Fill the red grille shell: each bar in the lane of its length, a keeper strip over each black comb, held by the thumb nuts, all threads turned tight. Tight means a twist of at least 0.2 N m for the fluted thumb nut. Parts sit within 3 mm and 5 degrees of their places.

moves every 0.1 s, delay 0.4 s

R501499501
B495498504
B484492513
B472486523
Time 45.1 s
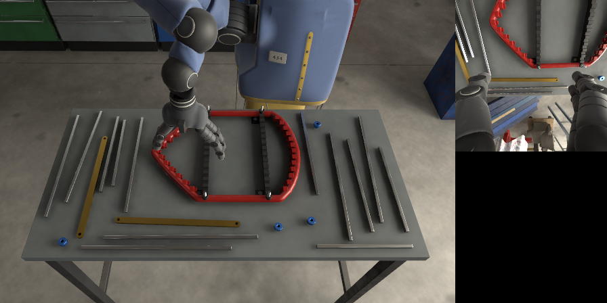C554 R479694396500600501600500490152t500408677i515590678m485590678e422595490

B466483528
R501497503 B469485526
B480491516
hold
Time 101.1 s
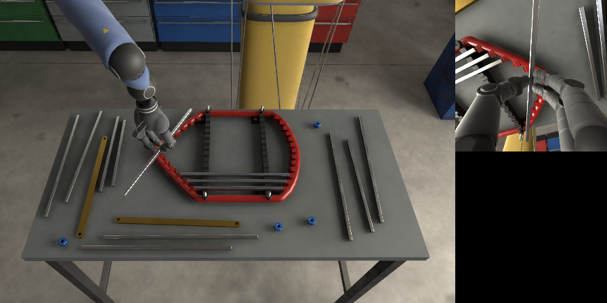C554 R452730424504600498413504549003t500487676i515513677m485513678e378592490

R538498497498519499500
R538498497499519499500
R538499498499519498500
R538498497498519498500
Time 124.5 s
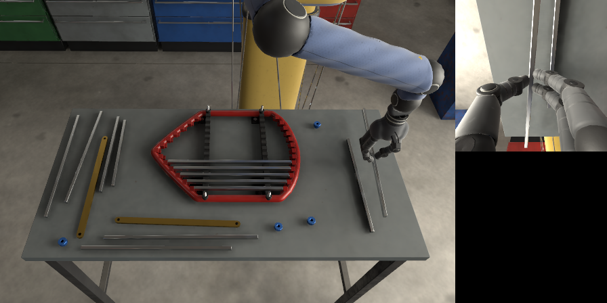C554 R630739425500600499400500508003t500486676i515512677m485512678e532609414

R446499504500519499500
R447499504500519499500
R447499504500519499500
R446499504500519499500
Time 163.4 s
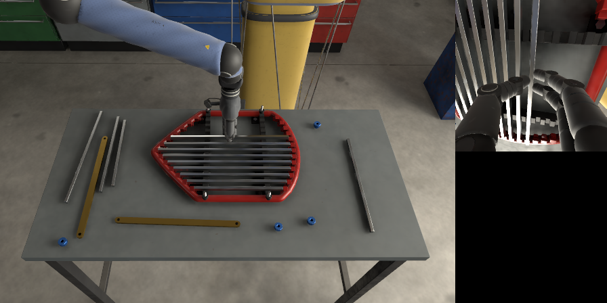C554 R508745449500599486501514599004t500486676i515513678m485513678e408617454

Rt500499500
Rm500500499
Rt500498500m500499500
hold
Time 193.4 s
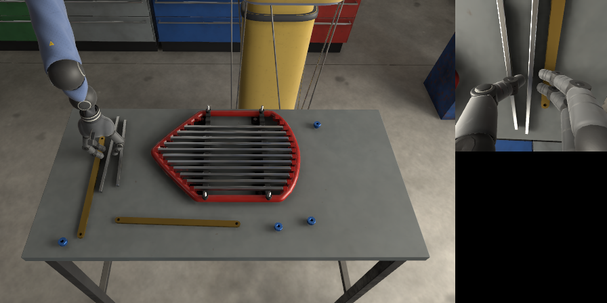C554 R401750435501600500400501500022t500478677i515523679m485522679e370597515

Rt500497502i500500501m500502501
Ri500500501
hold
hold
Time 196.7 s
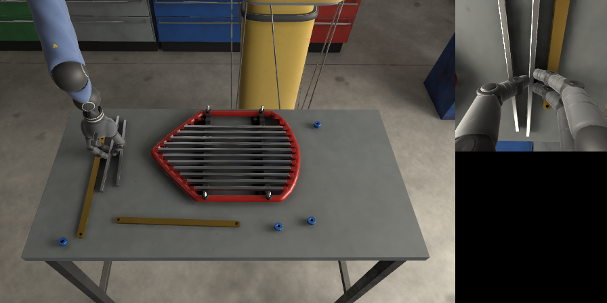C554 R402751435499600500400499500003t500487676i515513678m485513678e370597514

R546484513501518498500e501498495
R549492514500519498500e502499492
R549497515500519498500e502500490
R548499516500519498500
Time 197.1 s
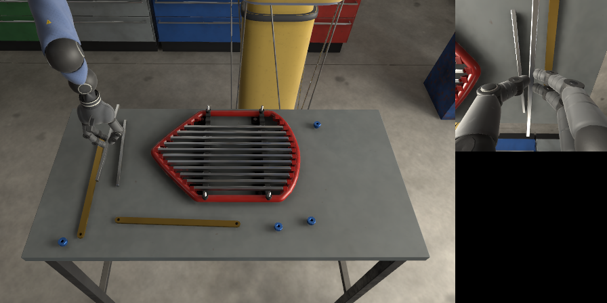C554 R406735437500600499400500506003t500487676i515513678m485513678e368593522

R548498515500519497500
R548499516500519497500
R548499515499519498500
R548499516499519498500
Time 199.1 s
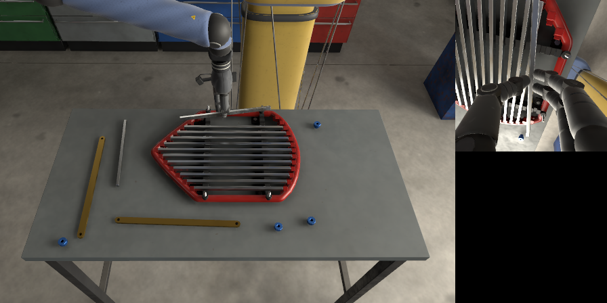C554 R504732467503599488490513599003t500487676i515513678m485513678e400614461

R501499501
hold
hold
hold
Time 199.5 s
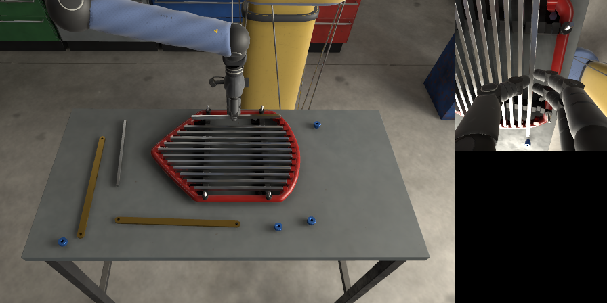C554 R512740469502599486500514599003t500487676i515513678m485513678e410623454

R501498501500501500500
R501498501
hold
hold
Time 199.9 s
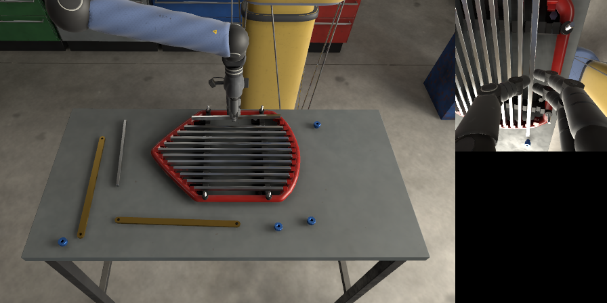C554 R512740469502599486500514599003t500487676i515513678m485513678e410623454

R502503501
R503508500500500501500
R502509501
R502507501
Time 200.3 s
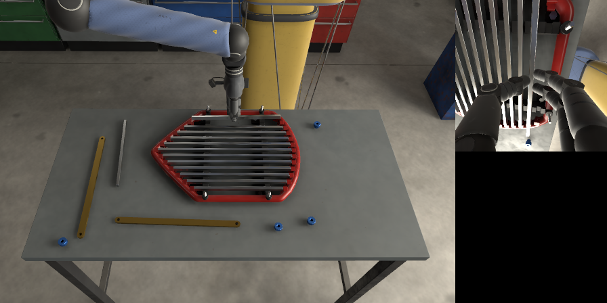C554 R512740469502599486501514599003t500487676i515513678m485513678e410623454

R501505501
R500503501
R499500501
hold
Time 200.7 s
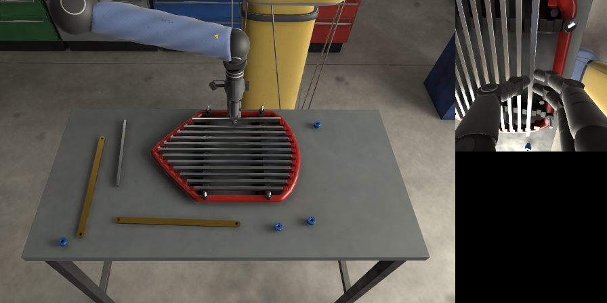C554 R512744469501599487500513599003t500487676i515513678m485513678e411625453

R500498502
hold
R501498501
hold
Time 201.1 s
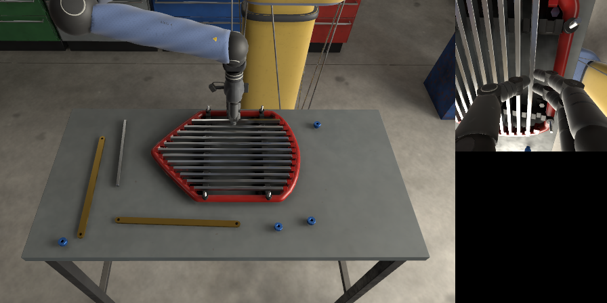C554 R512745469501599486500514599003t500487676i515513678m485513678e410626455

Rt500520490i500483492m500483492
R501499501t500507497i500494498m500494498
Rt500499500i500501500m500501500
Rt500498500i500502500m500502500
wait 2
Rt500499500
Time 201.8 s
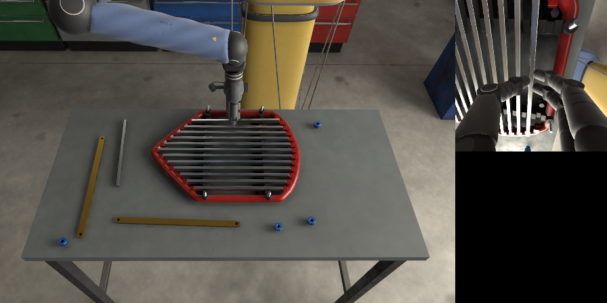C554 R511745469501599486500514599004t500486676i515513678m485513678e410626455

hold
Rt500498500
hold
R502498501
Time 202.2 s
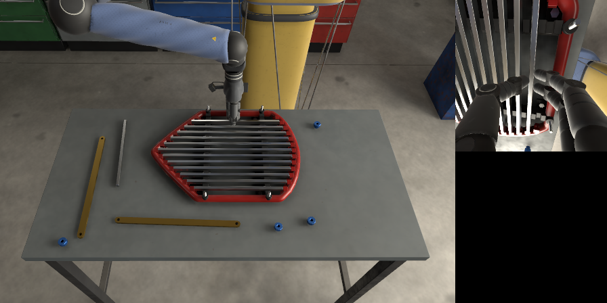C554 R511745469501599486500514599008t500485676i515515678m485515678e410626455

R502497502
R501495502
R501491502t500499501i500501500m500501500
R500487501
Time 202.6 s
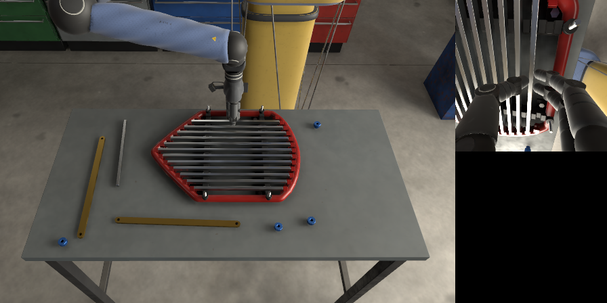C554 R511745469501599486500514599008t500485675i515515678m485515678e410626455

R495478500500503500500t500499501
R486472497500507501500i500501500
R473476492501513501500e471471520
R462485489502517500500e460471537
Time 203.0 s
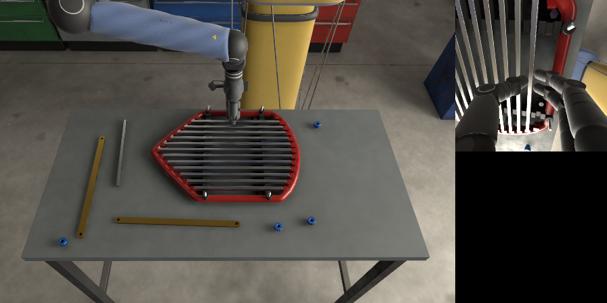C554 R511744469501599486500514599010t500483676i515515678m485515678e410625455

R455493487502519500500e456476547
R454497487502520500500e459481549
R456499486502520500500e464483547
R456498485501520500500e469483546
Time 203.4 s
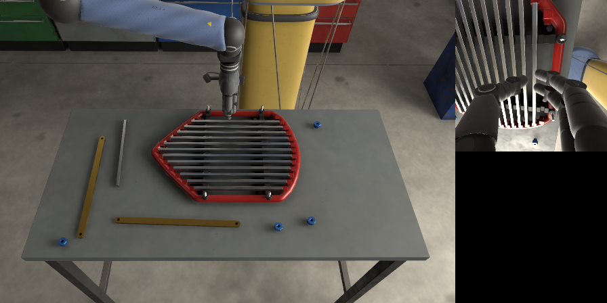C554 R505734467500599487510513599011t500482677i515516678m485516678e404617457

R456498486501519500500
R456498487501519499500
R455498487502520499500
R455498487502520499500
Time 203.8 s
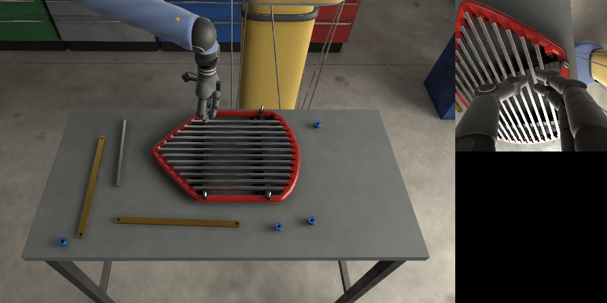C554 R486733461497599490538510592012t500482677i515517678m485516678e388608476

R455499486501520499500
R455499486500520499500e486488535
R455498486501519499500
R455497486501519499500
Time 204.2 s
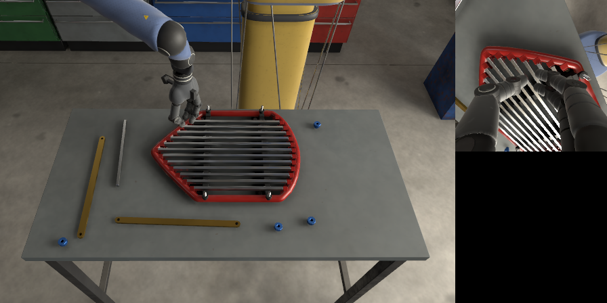C554 R466733455496600494563507578012t500482677i515517678m485516678e378602493

R455498486501520499500
R455499487500520499500
R455499487500520499500
R456502487500519499500
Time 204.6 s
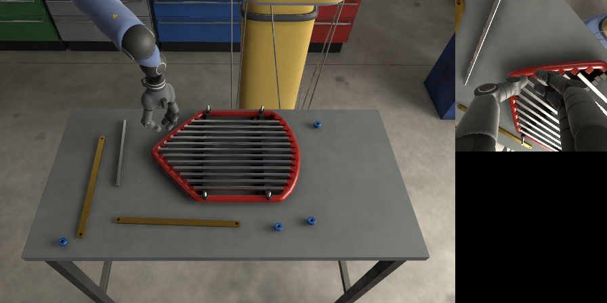C554 R447733449497600497582504556012t500482677i515517678m485516678e372598507

R459510487500518499500
R464519490500516499500e500501501
R477524494500510500500
R490522497499504500500
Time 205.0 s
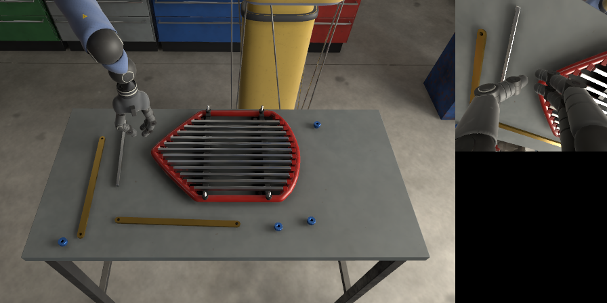C554 R428733443498600499595502530012t500482677i515517678m485516678e369596517

R499514501
R501503501499501501500
hold
R501498501
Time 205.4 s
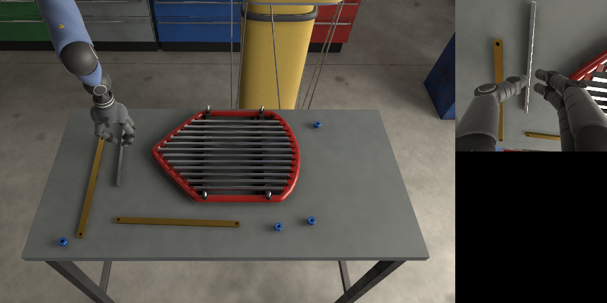C554 R413740438500600500600500509012t500482677i515517678m485516678e369596518

hold
hold
R501507501501499500500t500498500i500502500m500502500
R501514501
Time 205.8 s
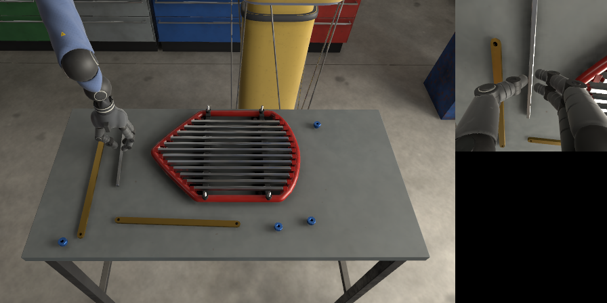C554 R412744438500600500600500507012t500482677i515517678m485516678e369598517

R501516501
R501512500
R501507501
R501503501
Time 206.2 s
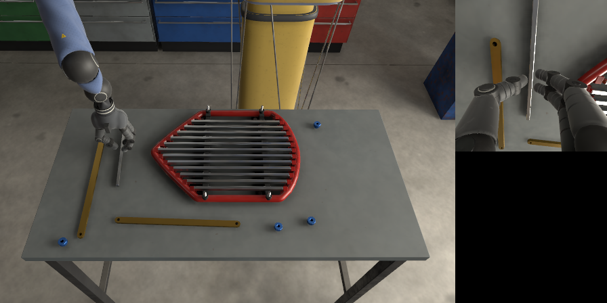C554 R412747438500600501600500508013t500481677i515517678m485517678e369598516

hold
hold
hold
Rt500505500i500495500m500495500
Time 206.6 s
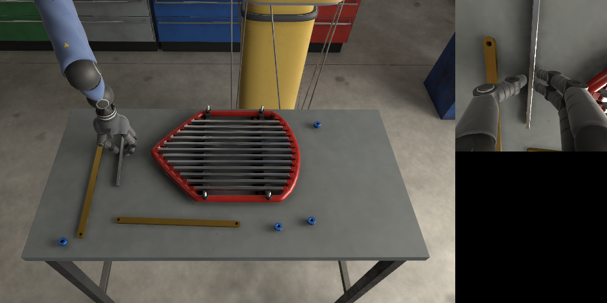C554 R412752438500600501600500508015t500480677i515518678m485518678e370600514

hold
Rt500505500i500495500
Rt500502500i500495500m500495500
Rt500505498i500496499m500496499
Rt500516493i500488495m500488495
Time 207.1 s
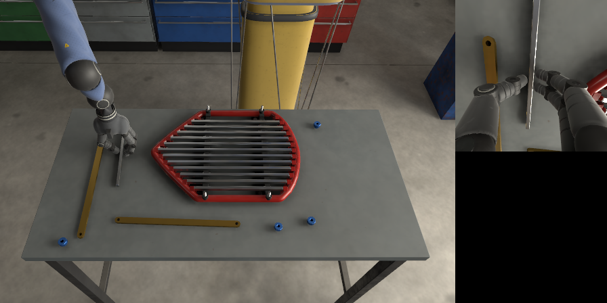C554 R412752438500600501600500508011t500483677i515516678m485516678e370600514

R501499501t500526486i500481491m500481491
Rt500528484i500479489m500479489
Rt500528485i500478490m500478490
hold
Ri500478490m500478490
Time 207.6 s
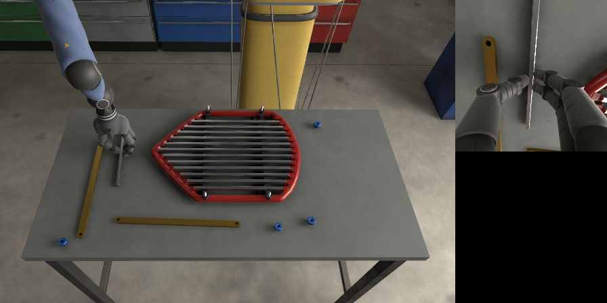C554 R412752438500600501600500508005t500485677i515513678m485513678e370600514

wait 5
R501498502
hold
hold
hold
R501486501
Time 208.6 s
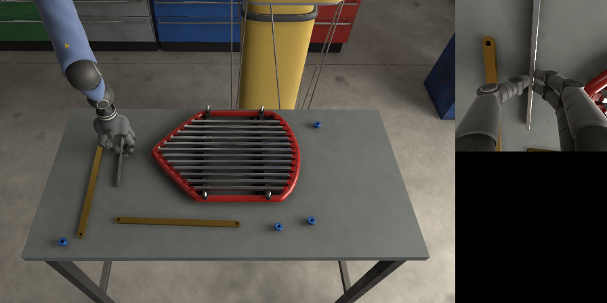C554 R412752438500600501600500508003t500487676i515513678m485513678e370600514

R501473501
R504460501500499500500
R510454504500497500500
R524460509500490501500e498489506
R540473515500484502500
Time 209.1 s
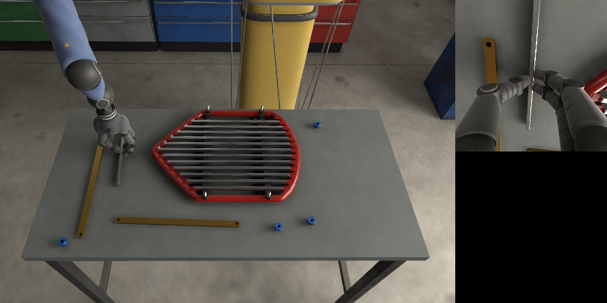C554 R412751438500600501600500508003t500487676i515513678m485513678e370600515

R549485517500481502500
R550494518500480502500
R550498518500480502500
R550499519500480501500
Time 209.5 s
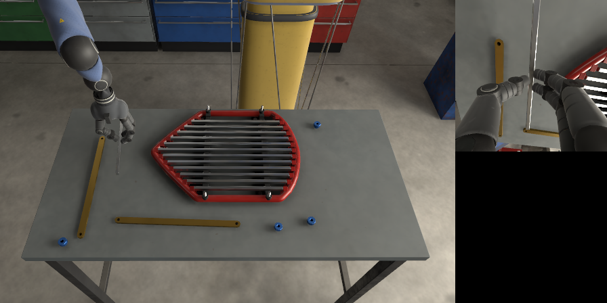C554 R416734440500600500599500514003t500487676i515513678m485513678e368595521

R550499519499480501500e507506478
R550499518499480501500e509504472
R551498518499480501500e511508470
R550498518499480501500e512511470
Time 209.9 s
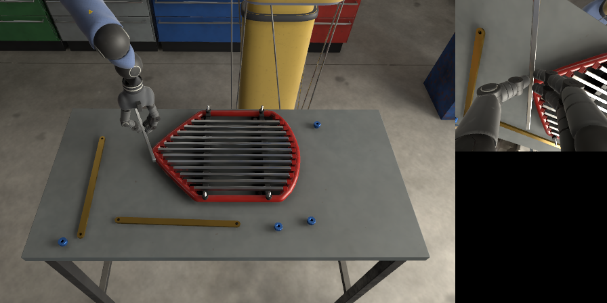C554 R436731447496600498591504542003t500487676i515513678m485513678e370596515

R550498519499480501500e514511467
R550499519499480501500e516512464
R550499518498480500500e521514463
R550499518498480500500e523515462
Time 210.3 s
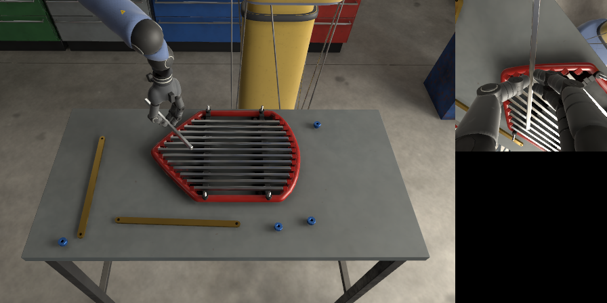C554 R457731454496600496575506566003t500487676i515513678m485513678e374599502

R549499519499480500500t500526486i500477489m500477489e528515459
R550498519499480500500
R550500519498480500500
R549501519498481500500
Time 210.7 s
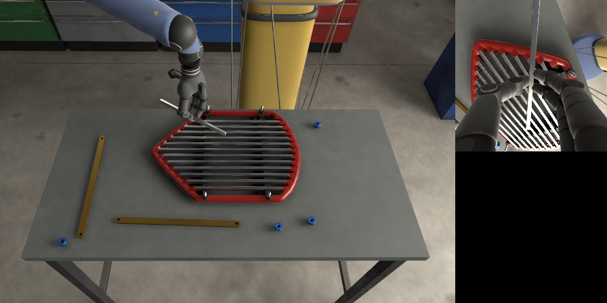C554 R477731462496600492552509585003t500487676i515513678m485513678e382605485

R547506518498482500500
R543512517499483500500e543526467
R529519512499488500500e526523484
R515521506499494500500e507519501
